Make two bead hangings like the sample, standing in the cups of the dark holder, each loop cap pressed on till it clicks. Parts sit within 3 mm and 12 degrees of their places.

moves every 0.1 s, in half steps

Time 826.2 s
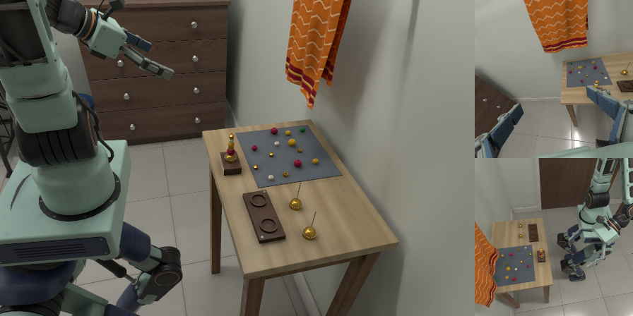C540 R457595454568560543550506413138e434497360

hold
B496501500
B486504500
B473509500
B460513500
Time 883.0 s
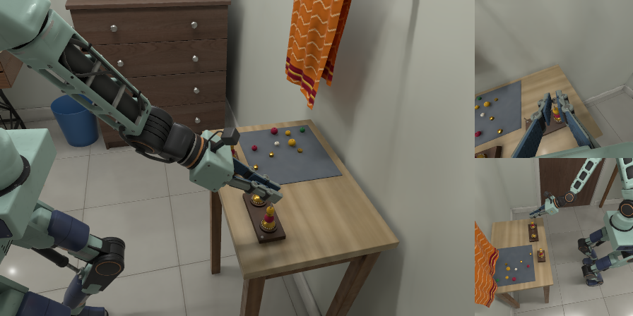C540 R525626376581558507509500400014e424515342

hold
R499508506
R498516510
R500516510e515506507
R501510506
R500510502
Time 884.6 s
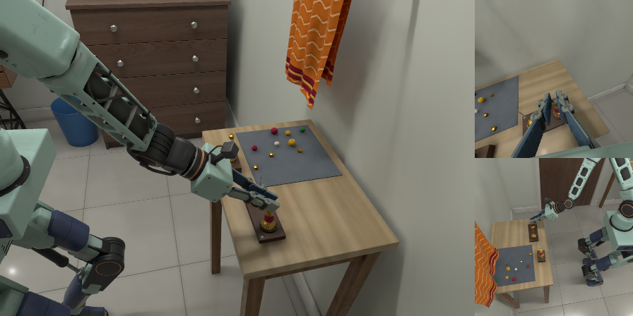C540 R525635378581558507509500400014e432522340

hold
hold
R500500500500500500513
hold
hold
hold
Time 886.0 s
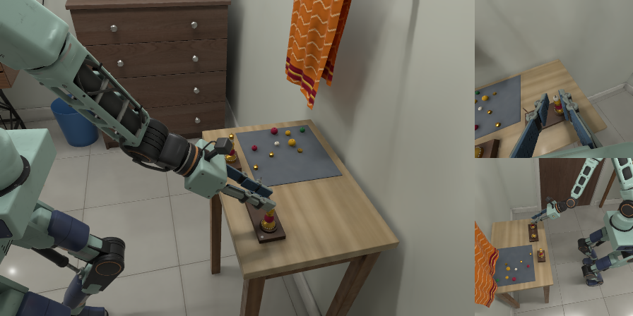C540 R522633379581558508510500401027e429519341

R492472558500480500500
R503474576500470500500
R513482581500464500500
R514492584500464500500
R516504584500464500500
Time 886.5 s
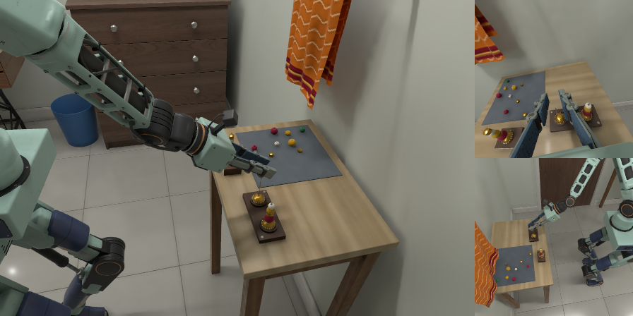C540 R523627399576558529536500407027e428519341

R516516584502464500500
R513530577502464500500
R511540577500462498500
R512546573500464498500
R510550571502464500500
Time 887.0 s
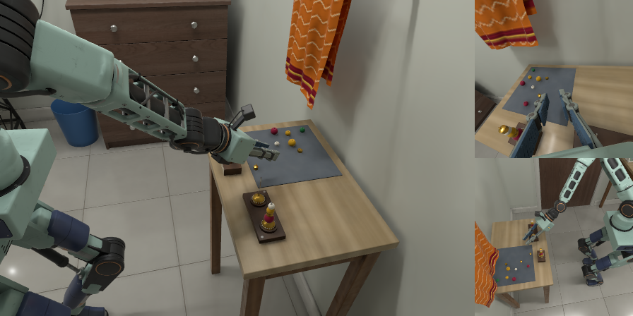C540 R527635421562557553565499424027e442535334

R511550569502464500500
R513548567500468500500
R512540559500478500500
R508530546
R507520532
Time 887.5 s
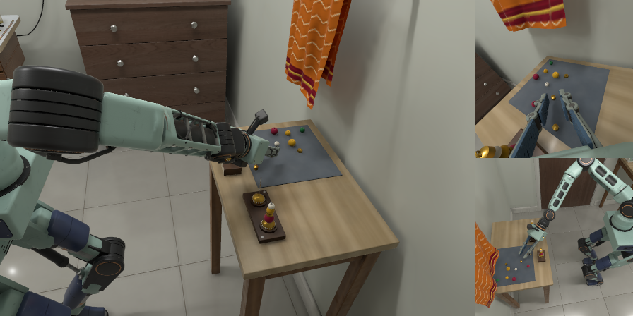C540 R530646438548557567581500442027e454554334

R506514523500500500500
R502508511
hold
hold
R505508505
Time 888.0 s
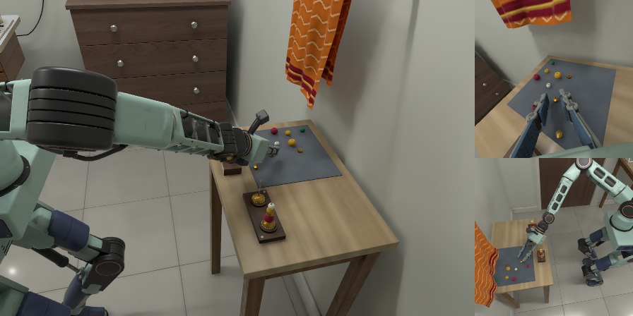C540 R531648441548557567581500442027e457556337

R508516512
R510522514
R508522512
R505518507
R501510504
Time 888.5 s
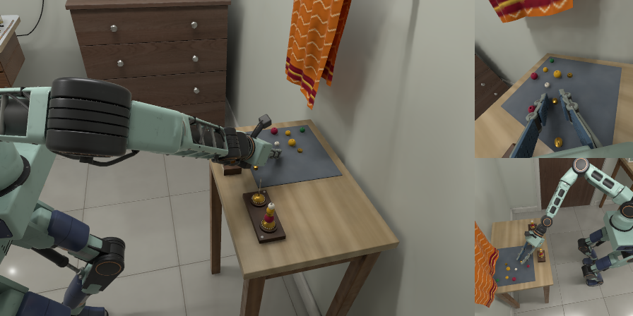C540 R533653443548557567581500442027e460560340

hold
R500502500
hold
hold
R500500500500500500480
hold
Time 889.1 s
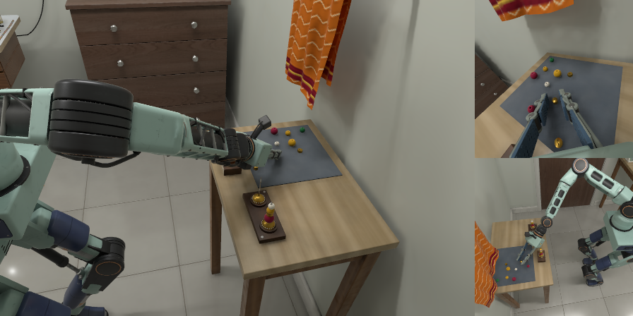C540 R533653444548557567581500442025e460561340

hold
hold
hold
hold
R500498500
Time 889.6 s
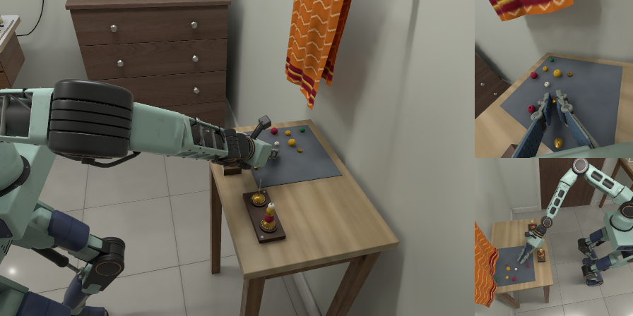C540 R533653444548557567581500442012e460561340

R498490498
R497482493
R495472481
R493464466500504500500
R493460446500518500500e466440486
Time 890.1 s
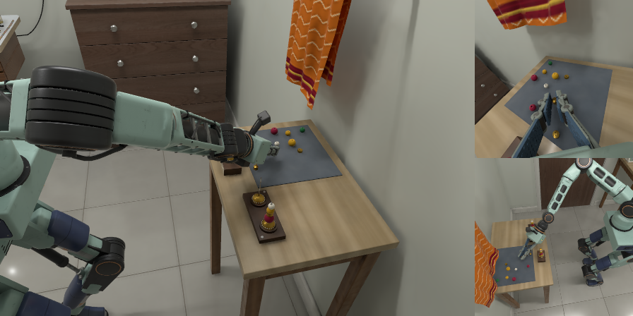C540 R532646438550557565579500439012e456555337

R492458430502530500500e460420499
R493462420500536498500e456418507
R494462416500538498500e453422512
R494466414500538500500e453428516
R495464412500538500500e452430518
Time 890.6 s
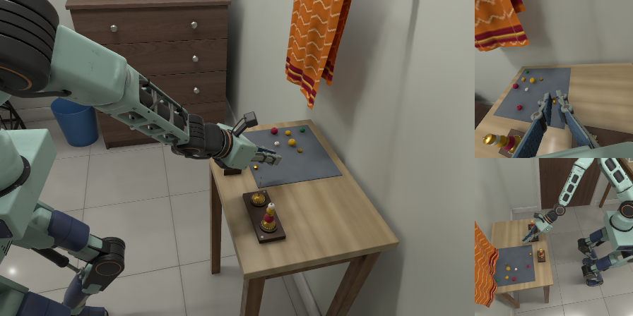C540 R529637415569556545554500416012e444535338

R493466412500538500500
R492468414500538500500
R495468412500538500500
R495470412500538500500
R494472414500538500500
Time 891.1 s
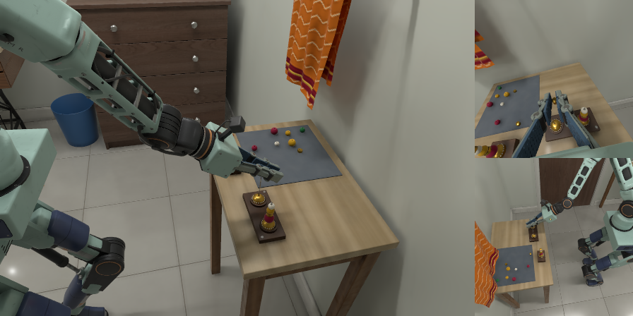C540 R527628391581556518522501402012e432520343

R494476418498534500500
R493486432498522502500
R495496446
R498502463
R498506477
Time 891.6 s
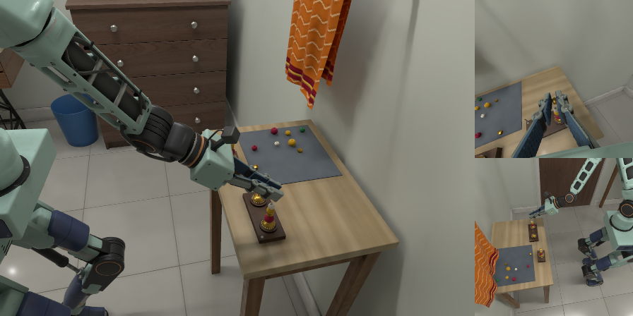C540 R525626376582557507509500400012e425515343

R500504490
hold
R500500500
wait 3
R500502500
hold
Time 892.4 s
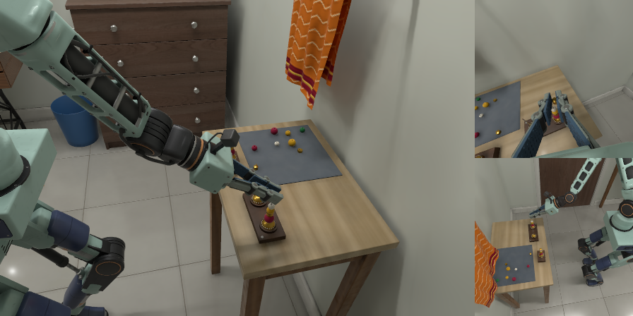C540 R525626375582557507509500400012e425516342

hold
hold
R499508508
R496514513
R498514512
R499510508
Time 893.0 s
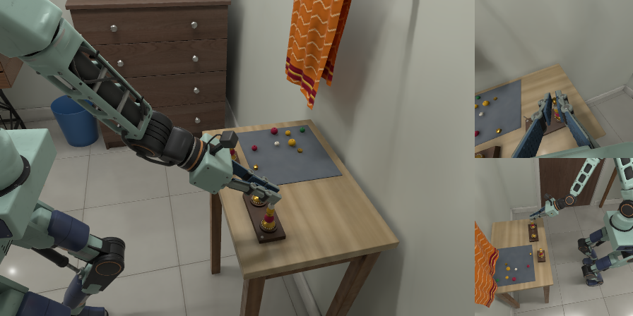C540 R525629378582557507509500400012e427517342

R499508504
R498510502e508504501
R500510502e508506499
R500510500e509508497
R500508498e507506497
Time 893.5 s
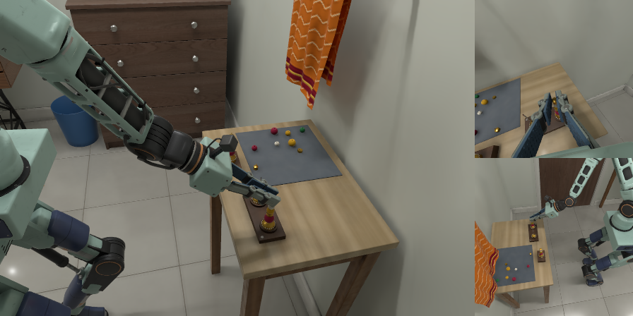C540 R525631378582557507509500400012e429519342

R500508500e507506495
Re505504497
hold
hold
R500504500
R500508500
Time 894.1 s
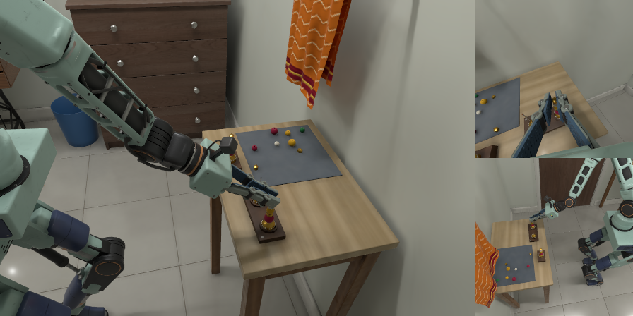C540 R525633378582557507509500400012e431520341

R500510500
R498514500
R498518500
R498520500
R498520500
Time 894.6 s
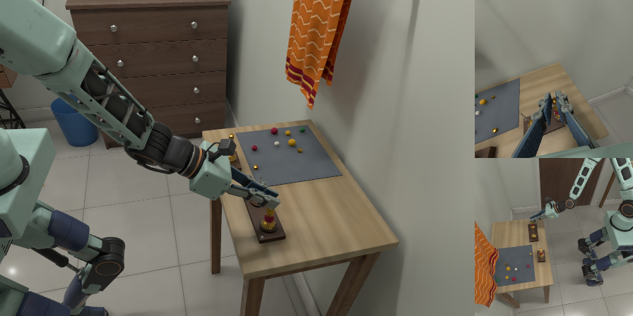C540 R525633378583555507509499400012e432521340

R498520500501500504500
hold
R498518500
hold
R498510500
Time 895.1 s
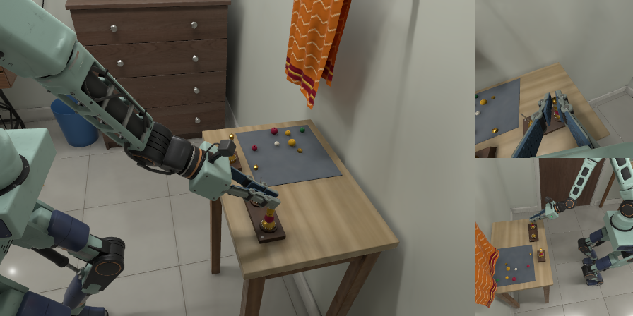C540 R525633378583555507509500400012e432522339

R498502500
R498494500
R498488500
hold
R500496500
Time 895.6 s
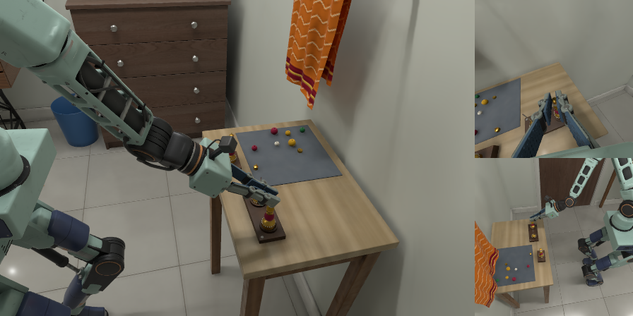C540 R525632378582557507509500400012e430519341

hold
hold
R500504500
R500506500
R500506500
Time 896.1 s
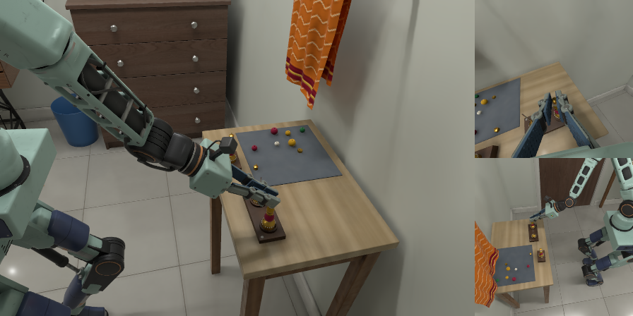C540 R525632378582557507509500400012e430520341

R500504500
hold
hold
hold
R500500500500500500513
hold
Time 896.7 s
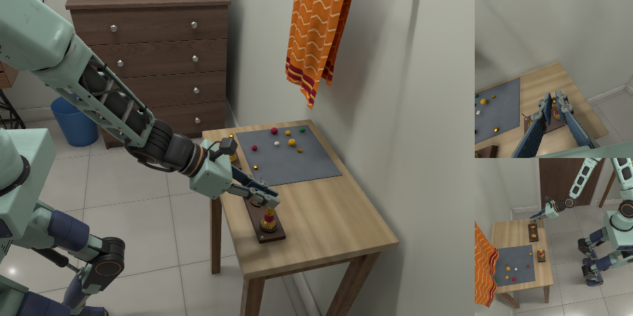C540 R525633378582557507509500400012e431520341

hold
hold
hold
hold
R488492500500500500512
R477484502
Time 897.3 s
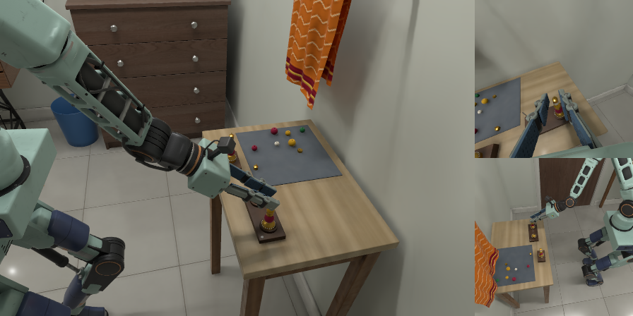C540 R523632378582557507509500400030e430519341

R476478524
R481478550
R491478578500494500500e502480551
R499482593500488500500e510488550
R503486600500488500500
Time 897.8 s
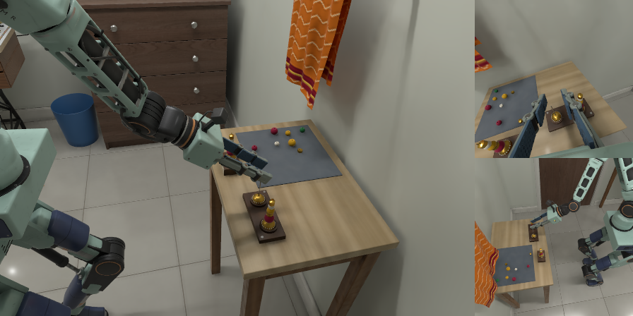C540 R520626396581557512514500401037e428514351

R507486603500488498500
R507490601500486498500
R507494603500486498500
R507498603500486500500
R507502605502486500500
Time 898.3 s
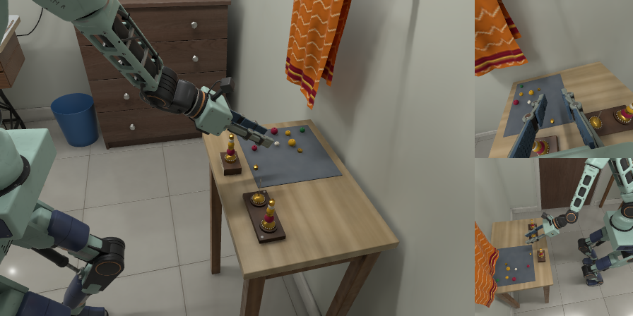C540 R522624422580556521525500403037e436516363

R505506600502486498500
R505510600500486498500
R507514601500486498500
R507516601500486498500
R510524597500486500500
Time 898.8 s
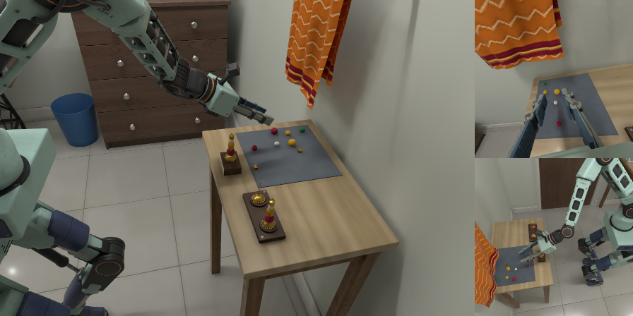C540 R524628452577555532538500408037e446524374

R513532593500486500500
R521546579500488498500
R528560564502488498500
R528562539
R525554518
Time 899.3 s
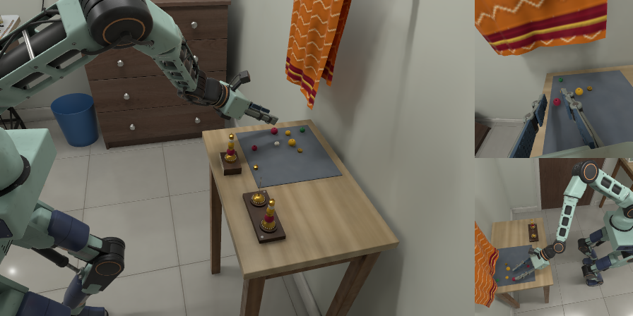C540 R531642470574555539546500411037e459540383

R519540509
R513526504
R506512503
R502504500
hold
hold
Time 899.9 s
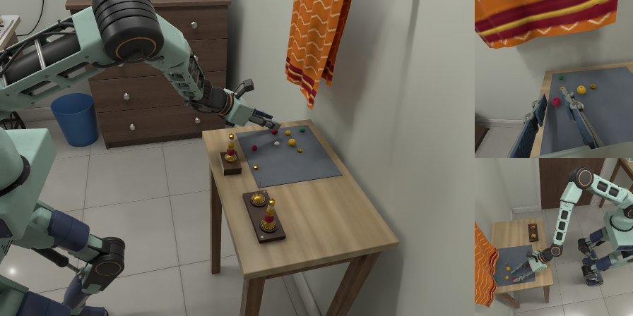C540 R533647471574554539546500411037e462547385

R504512503
R510522504
R511528506
R511526506e508520513
R508518503e504512511
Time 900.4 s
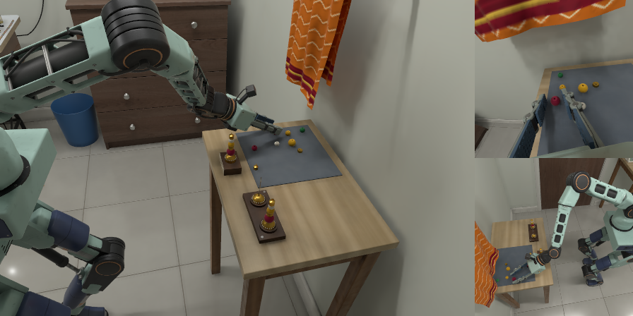C540 R536652472574554539546501411037e464552387

R504510501e501506504
R502506500e500502500
Re500502500
R500500500498500500500
hold
